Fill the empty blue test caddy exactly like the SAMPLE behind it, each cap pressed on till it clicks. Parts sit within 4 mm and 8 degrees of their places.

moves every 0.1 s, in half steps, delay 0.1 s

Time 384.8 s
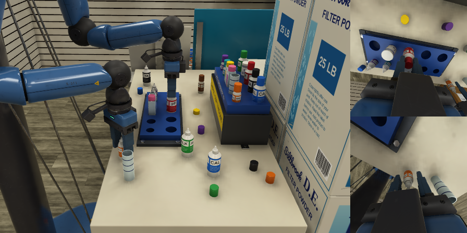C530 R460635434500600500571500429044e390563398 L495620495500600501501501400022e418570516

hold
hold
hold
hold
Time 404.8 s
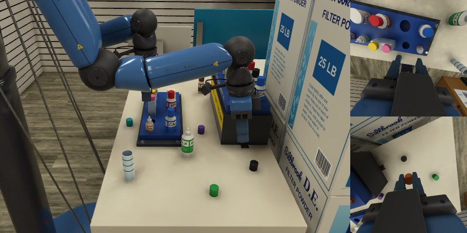C530 R537614424516599497484500401022e449567418 L470614475500600501500501400042e405571518

R397498557501488501500 L427584536
R397502557500488503500 L456572519
R397504557500488503500 L479552508
R401504556501488501500 L494528503
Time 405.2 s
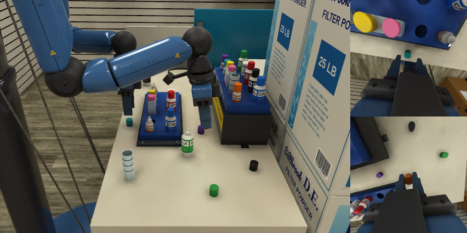C530 R514613437516599499493500400022e430571417 L458630480500600501500501400042e393571526

R412504550500490500500 L500510500
R430504539500492500500 L500502500499498499500
R452516526501494501500
R477532514
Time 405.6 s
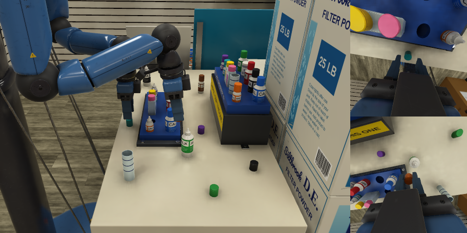C530 R499615446516599500500500400022e418571413 L458632480501600500501500400042e393571527

R492534506
R499524501
R500512500
hold
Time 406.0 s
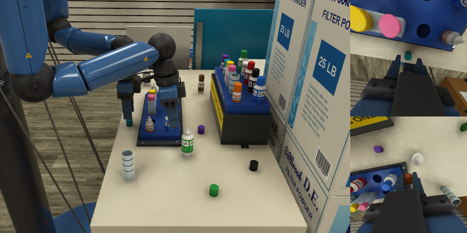C530 R498620447515599500500500400022e417571412 L459632480501600500501500400042e393571527

hold
L499508501
R500500500 L499520501
L499534501500500503500
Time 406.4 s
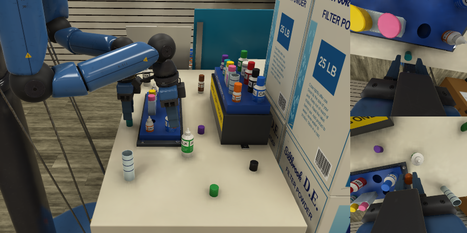C530 R498620447516599500500500400022e417571412 L458634481501600500501500400042e393571527

L500542500
L500532500
L500518500500500500460
L500506500499500499460
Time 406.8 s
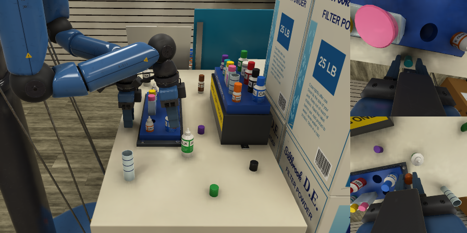C530 R498620447515599500500500400022e417571412 L458641481499600500501500400042e394571526

L500500500499500499460
hold
L500500500500500500462
hold
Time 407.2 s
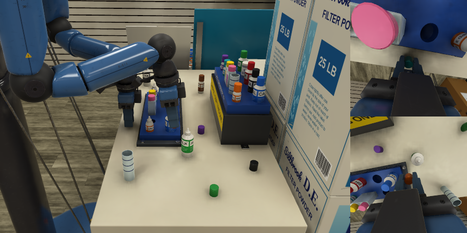C530 R498620447516599500500500400022e417571412 L458641481500600500501500400022e393571526

L500498500
L500490500
R497498500 L500474500
R492486506 L505444507
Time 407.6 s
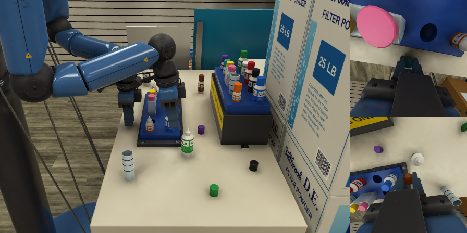C530 R498620447515599500500500400022e417571412 L458639481500600500501500400022e393571526

R482474514500498500500 L511418518
R459458530 L525404544501502501500
R437450548499500501500 L540402572
R430472553 L554416592
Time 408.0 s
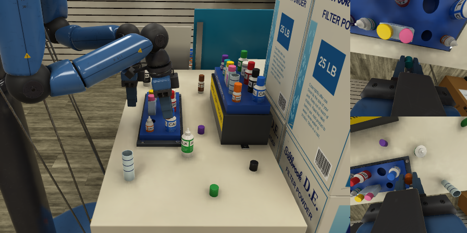C530 R491613452516599500500500400022e416571411 L463621488500600499500499400022e392571526

R436502550 L560440603
R455526535 L557476595
R477538520 L548508578
R492528506501498501500 L529532551
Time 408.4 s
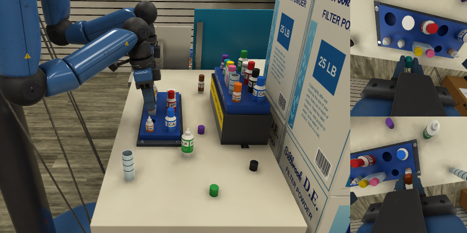C530 R479616461515599499500499400022e414571406 L476612510499600499500499400022e399571521

R497512500 L514540526
L506528511
L500510503
R500500500 L500502500
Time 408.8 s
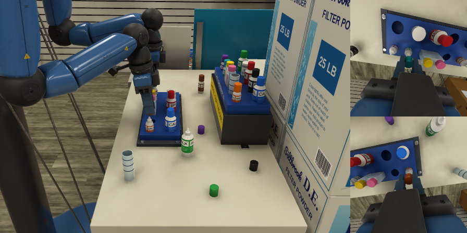C530 R478617461515599500501500400022e414570406 L478618514500600500500500400022e399571521

hold
hold
hold
hold
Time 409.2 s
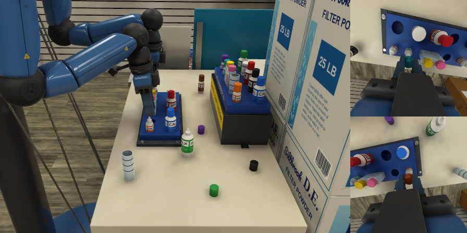C530 R479617461515599500501500400022e414570406 L478618514500600500500500400022e399571521

hold
R499514499 L499514501
R499528501 L499530501
R499530501 L500532500
R500528500 L500528500
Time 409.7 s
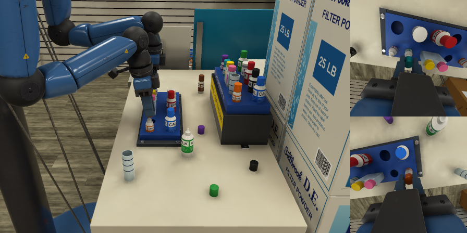C530 R478620461515599500501500400022e413570406 L478621514499600500500500400022e399571521

R501530499 L500528500
R501530499 L500530500
R499522499 L499522501
R499516499 L499516501
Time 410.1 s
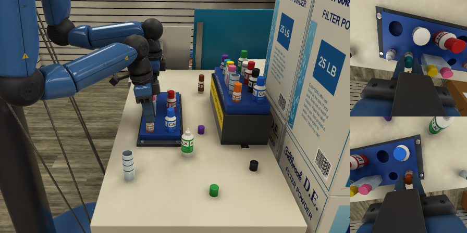C530 R479625462516599500501500400023e413570405 L478626514500600500500500400022e399571521

R501498499 L501500501
R501484499 L501484501
R501482501 L501482501
hold
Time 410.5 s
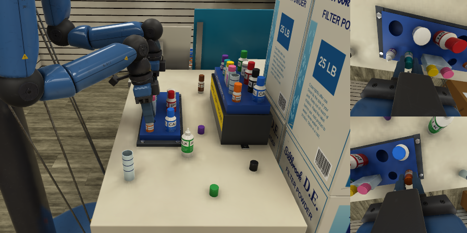C530 R479624461515599500501500400022e413570405 L478625514499600500500500400022e399572521

hold
hold
hold
hold
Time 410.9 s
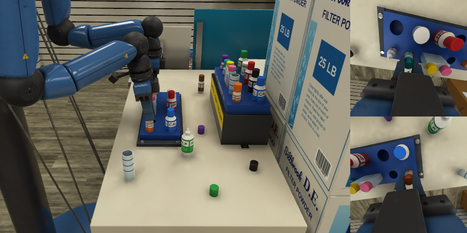C530 R478623461515599500501500400022e413570405 L478624514500600500500500400022e399571521

hold
R500498500
L499498499
hold
